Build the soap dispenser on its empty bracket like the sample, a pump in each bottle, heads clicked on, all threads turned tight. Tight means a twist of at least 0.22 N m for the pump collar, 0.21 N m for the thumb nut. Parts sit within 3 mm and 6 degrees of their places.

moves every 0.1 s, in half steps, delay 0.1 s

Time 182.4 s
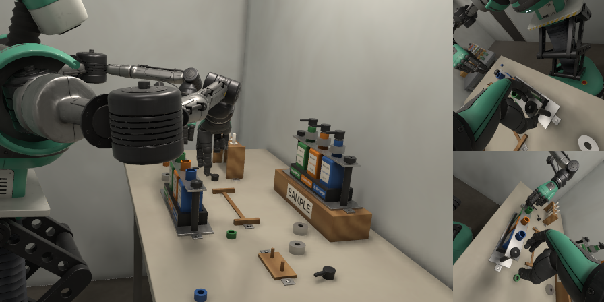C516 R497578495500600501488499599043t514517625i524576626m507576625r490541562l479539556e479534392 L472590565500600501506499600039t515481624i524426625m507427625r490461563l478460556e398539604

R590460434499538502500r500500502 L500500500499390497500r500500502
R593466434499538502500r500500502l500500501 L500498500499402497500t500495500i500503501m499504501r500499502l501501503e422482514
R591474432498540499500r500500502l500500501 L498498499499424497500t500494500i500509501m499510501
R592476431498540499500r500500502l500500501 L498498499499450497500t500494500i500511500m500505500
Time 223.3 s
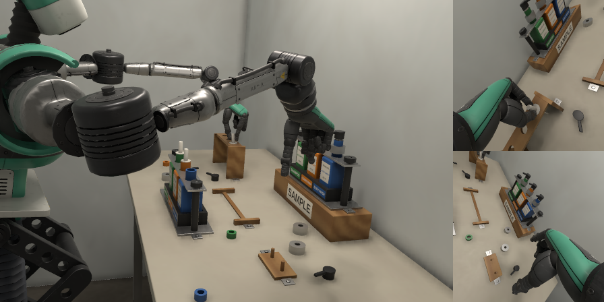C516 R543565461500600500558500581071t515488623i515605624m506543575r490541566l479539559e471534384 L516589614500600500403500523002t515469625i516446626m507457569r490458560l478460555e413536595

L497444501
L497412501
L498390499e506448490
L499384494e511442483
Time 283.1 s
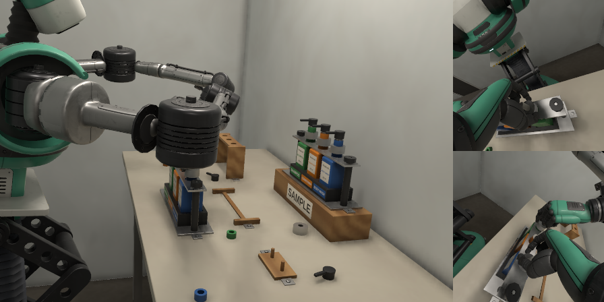C516 R484588515488599496464499593000t532540619i517565624m507545562r490543556l478542551e492541413 L476587551493599510585501553018t520475624i517431625m506454561r490457556l478458551e426533583

R508498495t491479505i499510501m500499503r500498502l500499502 L504496498t497509500i499493500m500500502r500502504l500501503
R508486495t486472505i499510501m500499506r500499504l500499503 L504482498t496509500i498491500m500502507r500501503
R508466495499500497500t482468505i499508501r500498507l500498503 L503462499t496506500i497491500m500501507r500502507l501502506
R504442498t485483501i499503500m500500506l501498505 L502436501500496500500i499497500m500502508r500501504l501501504e494468501
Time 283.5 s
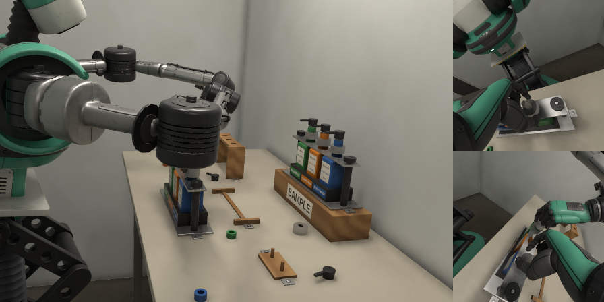C516 R485586515488599496465500594018t527525623i517574625m507544565r490542557l478541552e492541412 L476586551493599510585500553028t518482625i516424626m506454564r490458558l478459553e426532583

R506430499500510500500t494499500i499502500m500500506r500500504l501499503 L496424509498486499500t499499500i500502500m500501506r500500504l500500503e488454507
R520442499500532500500t499503500i499504500m500500506r500500502l500500503 L490430527499462497500i500503500r500500502l500500502e468458527
R539466494500552500500r500500502l500500502e487476472 L485446545499442497500m500500503r500500502
R556490493500564500500 L480460561497432498500
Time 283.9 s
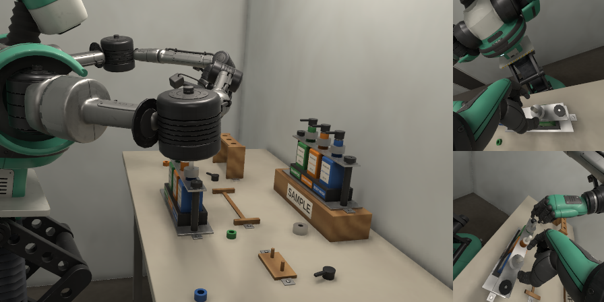C516 R488574514488599497475500597034t514512624i516578625m506544573r490541563l478540557e491536411 L476572553493599509577500564029t515484624i515423626m506456573r490459563l478460557e422525586

R569508492500568500500r500500502 L478472571497430498500r500500502l501500501
R572522492500568500500r500499501l501500501 L476482575498428499500r500501501
R574526493500568500500 L475486576499430497500r500501501e413498551
R574532493501566498500r500499501l501500501 L475488576499430497500r500501501l500501501e408496543
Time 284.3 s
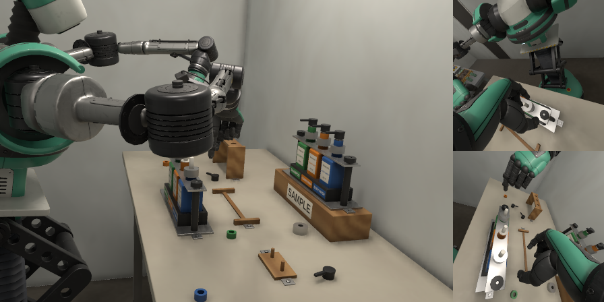C516 R501575513488599503523500597035t515512624i515580625m506544574r490541565l478539558e488534405 L471565567491600503536500593028t516483625i515423626m506456574r490459565l479460559e406524598

R575536491501566498500 L475492576499430497500
R573538490501566498500e506500513 L474494578500432496500
R572542492498564499500 L474498578500432496500
R573542494498564499500 L474498578502430497500
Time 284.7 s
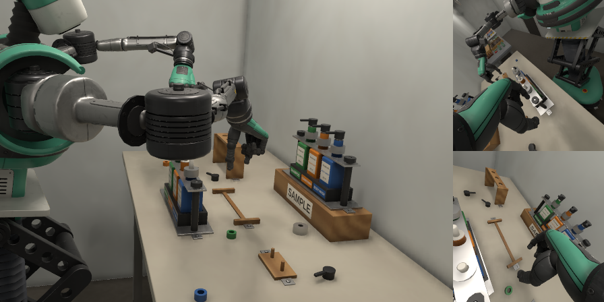C516 R519583511491599509571500571035t515512624i515580625m506544574r490540566l479539559e489535407 L465563586494600498479500598028t516483625i515423626m506456574r490460566l479461560e382525608

R574546493500564500500 L475498579502430497500e415508510
R572548492501564498500 L476500578502432497500e421506504
R569548492499564497500 L475502576502432497500e426510500
R569550492498564499500 L473504575503430499500e430514498
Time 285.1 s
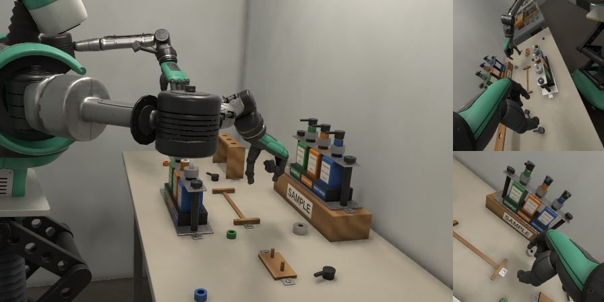C516 R533591510495599512593500537035t515512624i515580625m506544574r490540566l479539559e492537412 L461563600497600497438500578028t516483625i515423626m506456574r490460566l479461560e369526609

R568552494498564499500 L476504575503430499500
R567552496498564499500 L477502573504430498500
R561554494498562499500 L477504569506430499500
R551548495498558499500 L481504559504434500500
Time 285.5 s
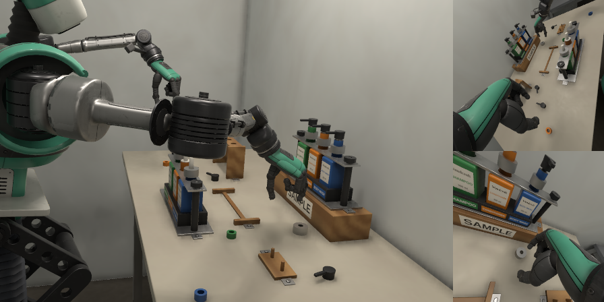C516 R550603509501599513599501485035t515512624i515580625m506544574r490540566l479539559e496543428 L455564619500600498405500531028t516483625i515423626m506456574r490460566l479461560e352531607

R538540496498550499500e505518563 L485502545503444499500
R523530498498536499500e502510549 L490500527503460499500
R510518499500522500500 L495500511503476499500
L499500502502490501500
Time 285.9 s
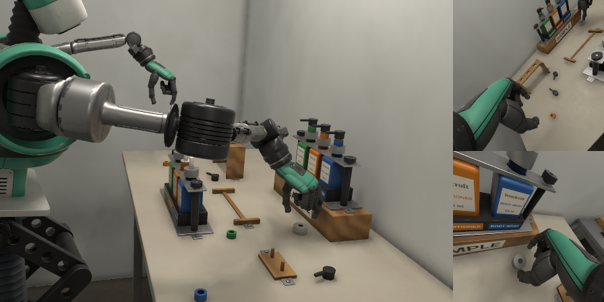C516 R557610508505599511590500457035t515512624i515580625m506544574r490540566l479539559e497545437 L453565627500600499400500497028t516483625i515423626m506456574r490460566l479461560e348532606

R500502500
L500500500500500500500
L500500500
hold
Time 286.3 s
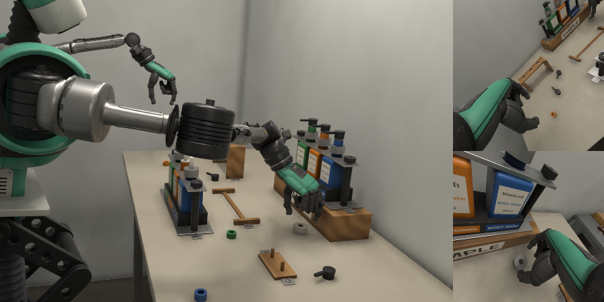C516 R557611508505599511588500453035t515512624i515580625m506544574r490540566l479539559e497546439 L453565627500600500400500492028t516483625i515423626m506456574r490460566l479461560e348532606

hold
hold
R497516498
R497532498t500503500i500497500
R497542498t500509500i500492500
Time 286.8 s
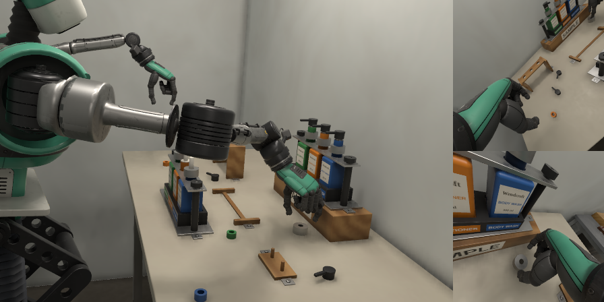C516 R557612508505599511588500453035t515512624i515580625m506544574r490540566l479539559e496546439 L453565627500600500400500492028t516483625i515423626m506456574r490460566l479461560e348532606

R498538499t500512500i500488500
R500522500t500507500i500496500
R500508500t500504499i500495499m500500499r500500499
Rt501507499i501491498m500500497r500500497l500500498
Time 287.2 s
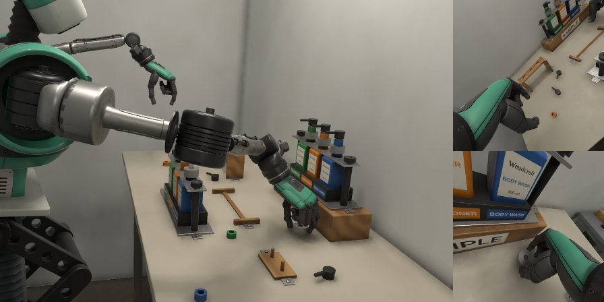C516 R557620508505599511588500453021t515521624i515572626m507544574r490540566l479539559e496550440 L453565627500600500400500492028t516483625i515423626m506456574r490460566l479461560e348532606

Rt501505499i501492498
Ri501494499m500500497r500500497l501500497
Rt500506499m500500497r500500497
Rm500500497r500500497l501500498
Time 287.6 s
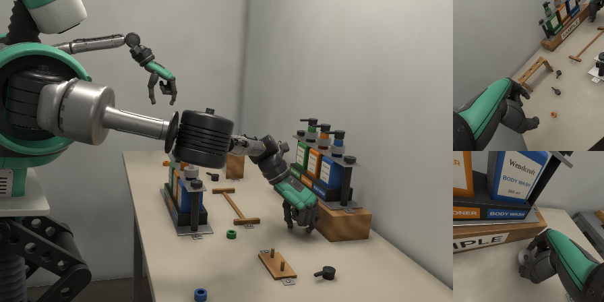C516 R557620508505599511588500453020t515522624i516570625m507544571r490540563l479540557e496550440 L453565627500600500400500492028t516483625i515423626m506456574r490460566l479461560e348532606

Ri500494499m500500497r500500497l500500498
Rm500500497r500500497l500500498
Rt501507499m500500497l500500498
R500498500t501508499i501493499m500500497r500501498l500501498
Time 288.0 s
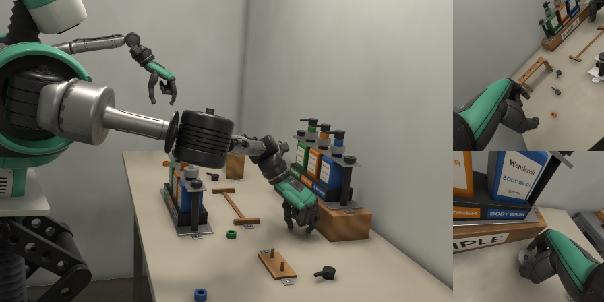C516 R557620508505599511588500453020t515522624i515570625m507544566r490540559l479540554e496550440 L453565627500600500400500492028t516483625i515423626m506456574r490460566l479461560e348532606

R497490501498496499500i501492499
R494480501498490499500m500501498r500501498l500501498
R482470505500472500500i501491498m500501498r500501498
R467462510500456500500t500509498i501491498l500501499e501474451
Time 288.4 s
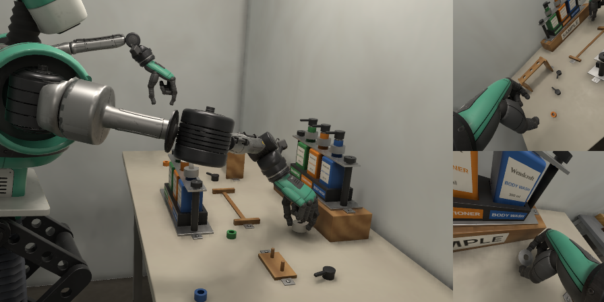C516 R555616509505599511592500462020t515522624i515570625m507545564r490541557l478541552e496548436 L453565627500600500400500492028t516483625i515423626m506456574r490460566l479461560e348532606

R454456513500444500500r500501499e499470442
R443452518500438500500t500510498i501490498r500502499e494472439
R437452521502436501500t501511498e492478445
R435450523501438503500t502513497i502488497e491478451
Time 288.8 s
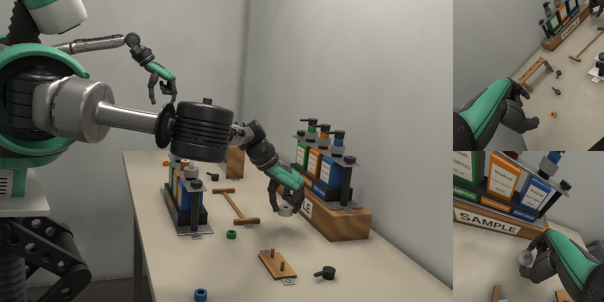C516 R545608512501599512600499499020t514522624i515570625m507545563r490542556l478542551e496543427 L453565627500600500400500492028t516483625i515423626m506456574r490460566l479461560e348532606

R431454522499438502500t501514497i502486497e489482457
R432452525500438500500e489482465
R432454525502438501500e491482470
R431456522501438503500
